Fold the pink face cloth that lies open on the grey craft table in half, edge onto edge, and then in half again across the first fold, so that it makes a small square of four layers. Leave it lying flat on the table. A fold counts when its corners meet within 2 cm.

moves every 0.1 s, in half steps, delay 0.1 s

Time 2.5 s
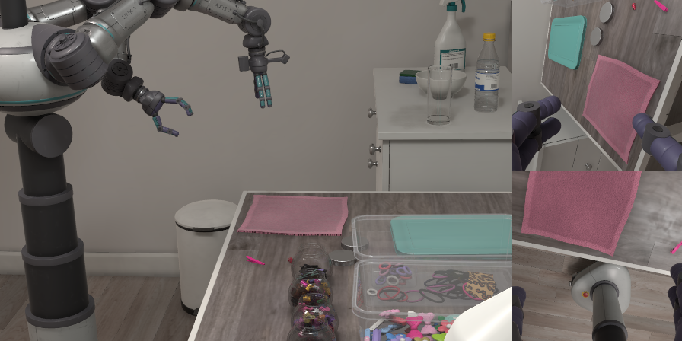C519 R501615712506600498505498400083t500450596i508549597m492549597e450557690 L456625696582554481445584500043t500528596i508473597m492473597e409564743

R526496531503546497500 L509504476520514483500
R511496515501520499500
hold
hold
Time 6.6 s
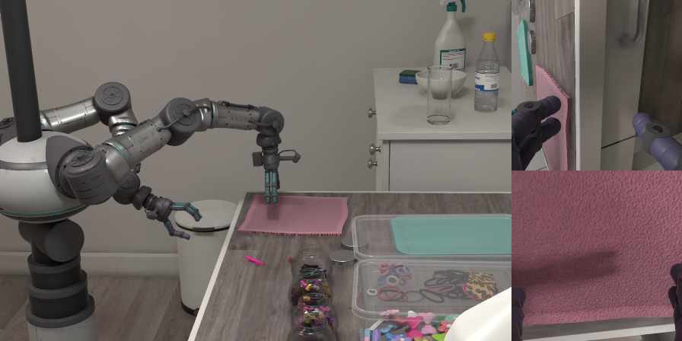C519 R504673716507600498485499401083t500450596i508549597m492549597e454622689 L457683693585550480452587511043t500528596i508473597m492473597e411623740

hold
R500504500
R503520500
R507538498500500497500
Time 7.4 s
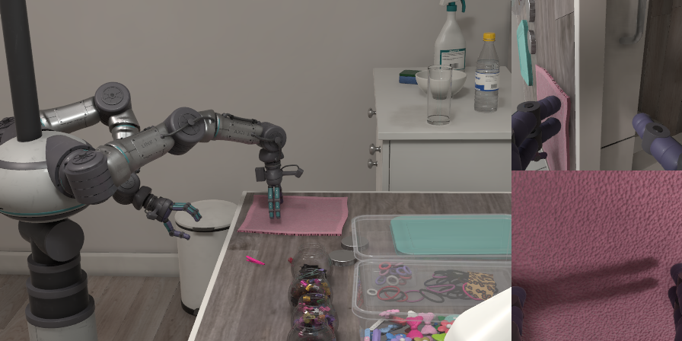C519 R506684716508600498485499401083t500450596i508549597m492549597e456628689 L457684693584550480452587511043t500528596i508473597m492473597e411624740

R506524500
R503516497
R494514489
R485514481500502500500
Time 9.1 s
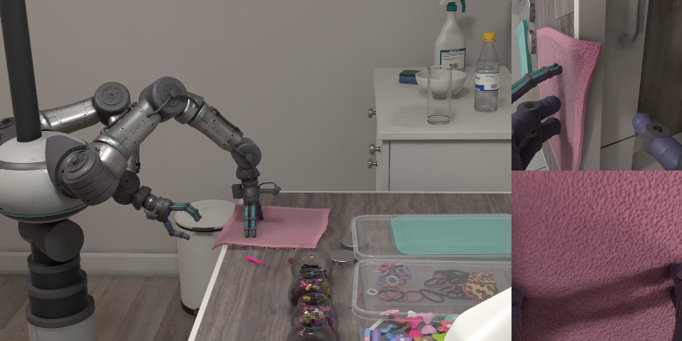C519 R493686699509600497477500403083t500449595i508549597m492550596e447609688 L457684693585550480452587511043t500528596i508473597m492473597e411624740

R498494496t500508501i500495500m500494501 L505508494500500497500
R504474490t500510500i500492499m500491500 L509516487500500492500
R524460473501500501500t500511500i500489500m500489500 L515526481498498485500e512556492
R545456454502500504500t500510499i500490499m500490499 L519532476496498478500e511580494
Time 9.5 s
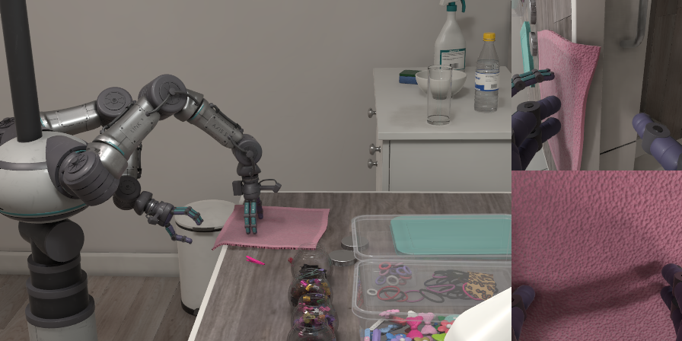C519 R495682696508600498477500403071t500459596i508541597m492541597e448606686 L459687691588544480457590510043t500528596i508473597m492473597e412630739

R562472438503498506500t500508500i500490500m500490500 L527532473493498472500e505594488
R570490426506496508500t500506500i500489500m500489500 L533530473494496471500e499590486
R571500424505496510500t500505500i500489500m500488500 L539518481498496479500e496566486
R566502430505496507500t500505500i500490500m500490500 L543506488497498489500e497542489
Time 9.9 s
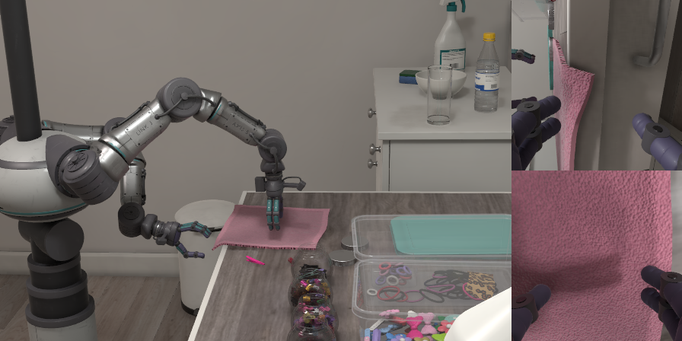C519 R509678682502600501479502402050t500467596i508528597m492528597e460609675 L466693685595526481474596506043t500528596i508473597m492473597e413648736

R557508441t500506500i500496500m500495500 L541496491498500496500e496524496
R544520451t500507500i500497500m500497500 L532490491e496518499
R530532467t500504500i500494499m500494499 L520484496e497508503
R516538485500500500500t500521495i500481495m500481495 L507480498e499500504
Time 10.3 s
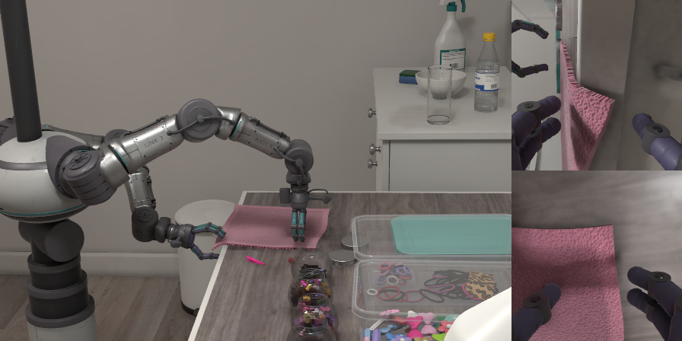C519 R519681672501600502480503402038t500473596i508523597m492523597e466616668 L473691684595525481476597505043t500528596i508473597m492473597e412651735

R507532495t500502500i500499500m500501500 L500480500e498498509
R501524499t500499500i500505501m500505501 L499486501e496500510
R500512500
Rt500493502m500506501
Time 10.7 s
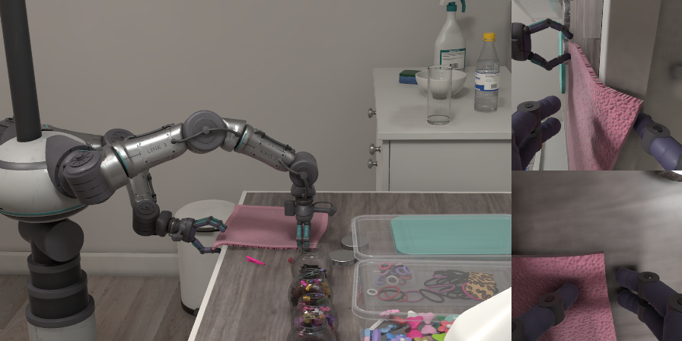C519 R520687671501600503480503402024t500482595i508518596m492518596e469621666 L473688684595525481476597505043t500528596i508473597m492473597e412651737

Rt500492502i500506501m500506501 L501500499
Rt500492502i500507501m500507501
Rt500491502i500507501m500507501
Rt500491502i500507501m500507501
Rt500501501i500498501m500498501 Lt500496500i500504500m500504500
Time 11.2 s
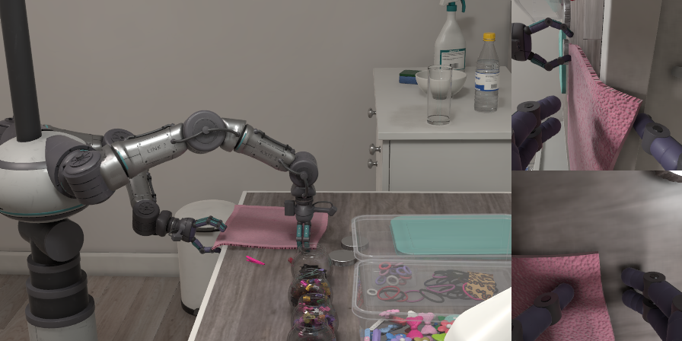C519 R520687670501600503480503402031t500479596i508522596m492522596e469621666 L473688684595525481476597505043t500528596i508473597m492473597e412651737

R497510500t500504501i500496501m500496501 Lt500495500i500505500m500505500
Lt500495500i500505500m500505500
Rt500505500i500495500m500495500 Lt500495500i500505500m500505500
Rt500506500i500494500m500495500 Lt500495500i500505500m500505500
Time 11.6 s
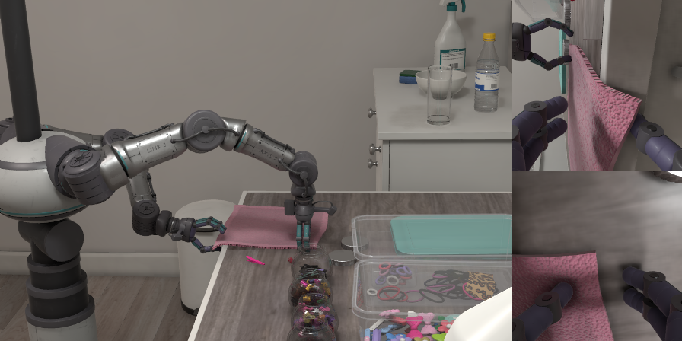C519 R520686670501600503480503402029t500480596i508520597m492520597e469621666 L473688684595525481476597505033t500522596i508478597m492478597e412651737

Rt500501500m500495500 Lt500495500i500505500m500505500
Ri500494500m500495500 Lt500495500i500505500m500505500
Ri500494500m500495500 Lt500495500i500505500m500505500
Rm500495500 Lt500495500i500505500m500505500
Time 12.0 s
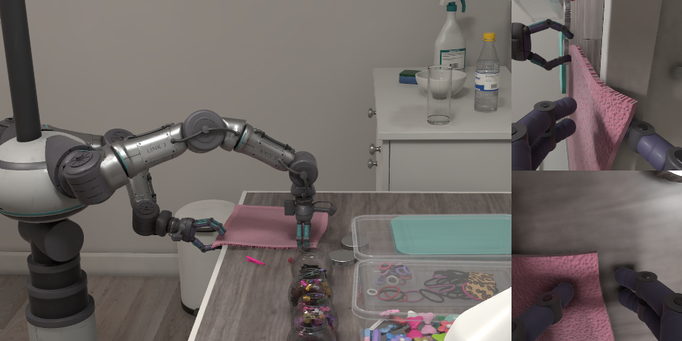C519 R520686670501600503480503402025t500480596i508516597m492517597e469621666 L473688684595525481476597505023t500517596i508483597m492483597e412651737

Ri500494500m500495500 Lt500495500i500505500m500505500
Ri500494500m500495500 Lt500495500i500505500m500505500
Ri500494500m500495500 Lt500495500i500505500m500505500
Ri500494500m500495500 Lt500495500i500505500m500505500
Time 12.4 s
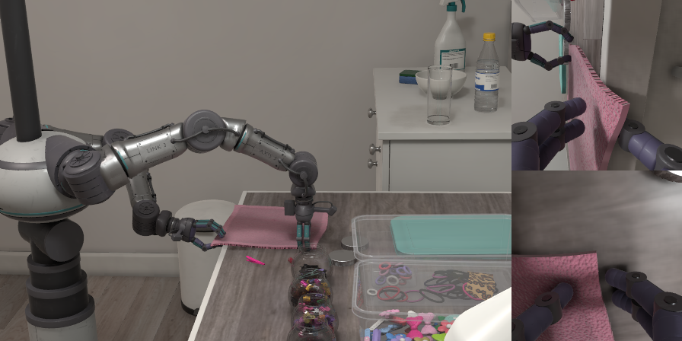C519 R520687670501600503480503402020t500480596i508509597m492513597e469621666 L473688684595525481476597505010t500511596i508490597m492490597e412651737

Ri500494500m500495500 Lt500495500i500505500m500505500
Ri500494500m500495500 Lt500495500i500506500m500506500
Ri500494500m500495500 Lt500495500i500506500m500506500
Ri500494500m500495500 Lt500494500i500506500m500506500
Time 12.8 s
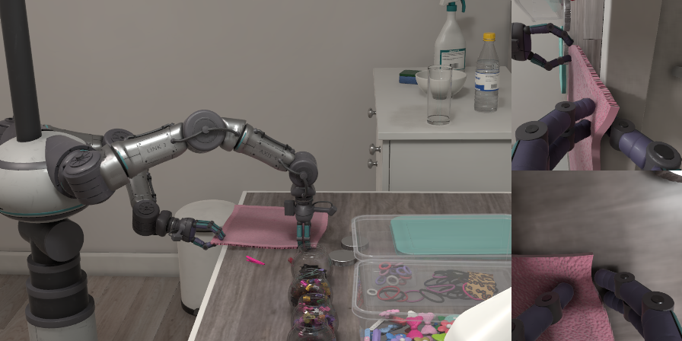C519 R520687671501600503480503402014t500480596i508503597m492508597e469621666 L473688684595525481476597505000t500506597i508494598m492495598e412651737

Ri500494500m500495500 Lt500493499i500507499m500507499
Rm500495500 Lt500492499i500508499m500508499
Rm500495500 Lt500490495i500509496m500509496
Rt500500501m500495500 Lt500483491i500515493m500514493
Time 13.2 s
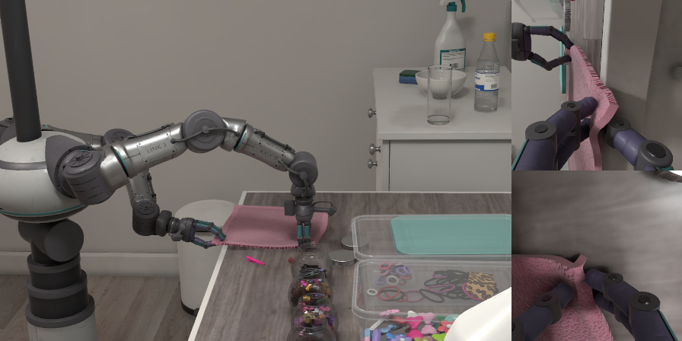C519 R520687670501600503480503402009t500480596i508498597m492503597e469621666 L473688684595525481476597505000t500506599i508495599m492496599e412651737

Rt500501500i500498499m500499499 Lt500478486i500519489m500519489
Rt500508498i500494496m500495497 Lm500518490
Rt500515496i500489494m500491495
R499510499t500517494i500488493m500490494
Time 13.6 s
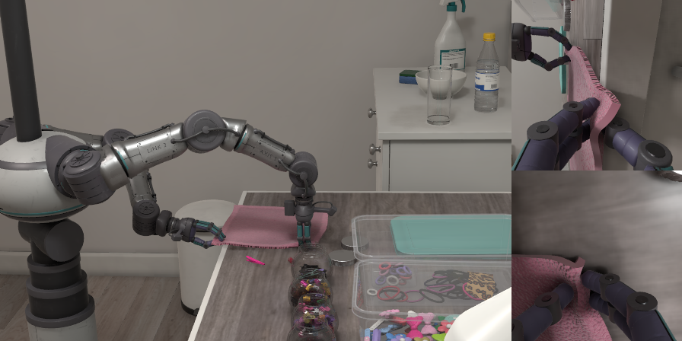C519 R520687671501600503480504402001t500483595i508495595m492497595e469621666 L473688684595525481476597505000t500504598i508497598m492497598e412651737

hold
Rm500493496
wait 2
R497492497 L501484499486496504500
R498476496 L500468497468492509500
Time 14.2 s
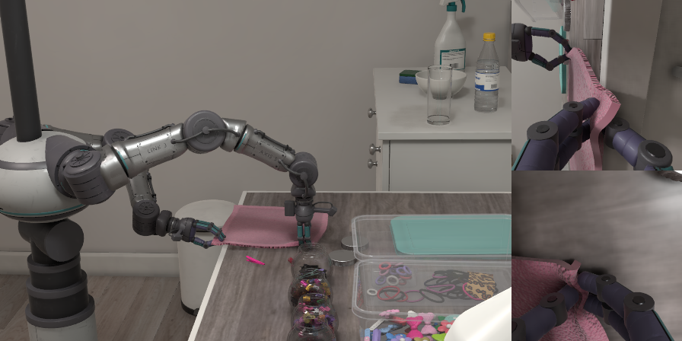C519 R520686670501600503480503402000t500485594i508494595m492496594e469621666 L473687684595525481475597501000t500504598i508497598m492497598e412651737

R497462494 L495458493451488512500
R494454492497500500500 L494456489438484514500
R494454489t500513495 L495458485431482516500
R494460486 L495462485431480516500e492528500
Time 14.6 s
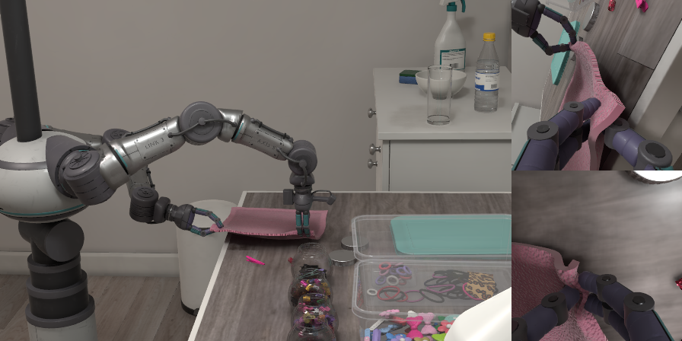C519 R519678669501600502480502402000t500485594i508495596m492496594e467615665 L472678682594526481468585458000t500504598i508497598m492497598e410653739

R492464482499500501500 L492466482433480517500e490536493
R492466482 L491468481433480517500
R492466479 L489468476434480516500
R489466476 L490468475434480516500
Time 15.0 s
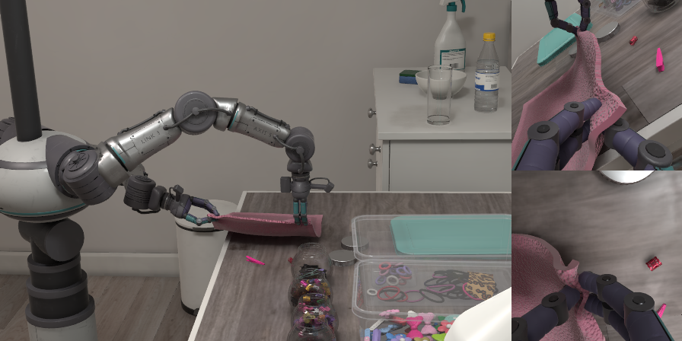C519 R518670665500600501480501402000t500485594i508495596m492496594e465609663 L470671677594529481469549419000t500504597i508498598m492497598e409660737

R489466474497502500500 L490468472436480514500
R489468474 L489468471441482514500
R490472475 L489472474454486512500
R492478479 L490478478469490507500e497518470
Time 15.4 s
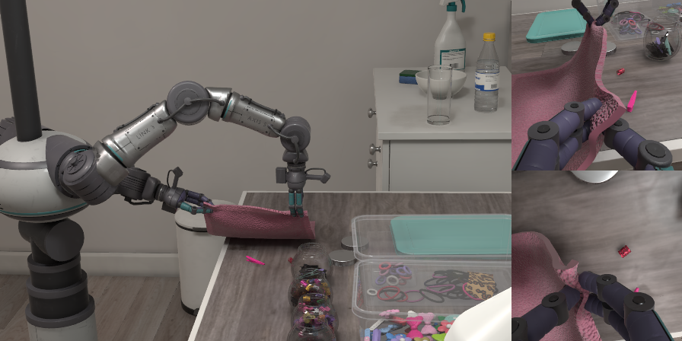C519 R516664659500600500479500402000t500485594i508495596m492496594e462604661 L468664672593530481477507403000t500504597i508498598m492497598e408665730

R495488487 L495488487485494502500
L498496496496498502500
hold
hold
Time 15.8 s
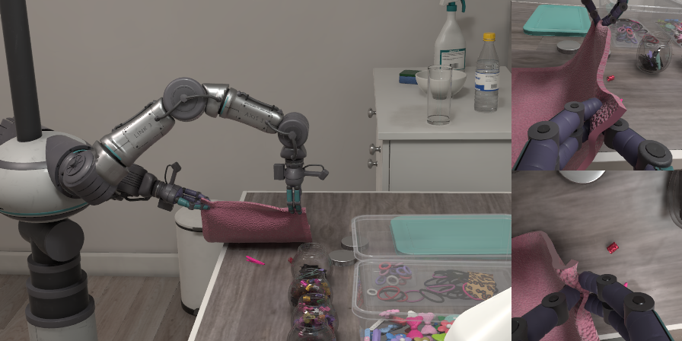C519 R515662658500600500480500402000t500485594i508495596m492496594e462603660 L468663670593531481480500402000t500504597i508498598m492497598e408666727

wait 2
R499502518500498500500 L499504518490496502500
R502506540 L499508540478492504500
R504512558501496499500 L500514557462484506500
R505518566501496499500 L502518564450478511500
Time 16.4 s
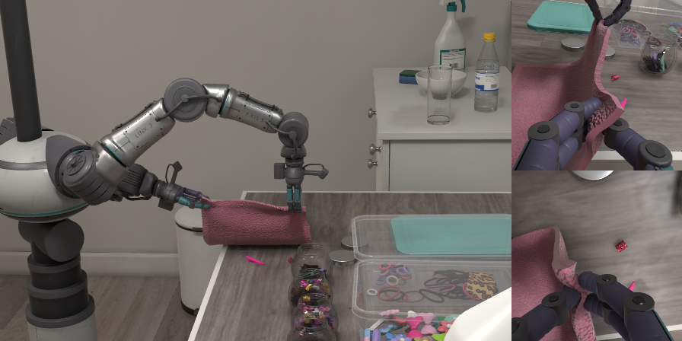C519 R515663663500600500481500402000t500485594i508495596m492496594e462605664 L468664676593530481484489402000t500504597i508498598m492497598e404670732

R503522568501494499500 L500522565440474513500
R503526568501494499500 L500528565434472510500
R504532563501494499500t500513495 L500534559432470509500e445554498
R504538561501494499500 L501540555434470510500e444552490
